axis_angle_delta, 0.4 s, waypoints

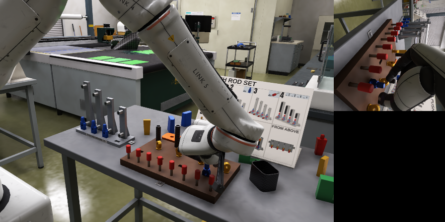R 601 -265 58, 72 0 -69, 0 100 0, 18, tips 21 38 176, 22 93 178, 9 62 105, -14 57 94, -30 55 85. Base. Camera -53 -539 462, 79 51 -33, 55 -83 2

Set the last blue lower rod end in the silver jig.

position: 0.0 0.0 -1.6; rotation: -0.71 0.46 -0.53 0.1; gripper: 0.8; thumb: 0.0 0.7 0.1; index: 0.0 -0.8 0.0; middle: 0.0 0.0 0.0; ring: 0.0 0.0 -0.1; little: 0.0 0.0 0.0
base: 0.0 0.0 0.0
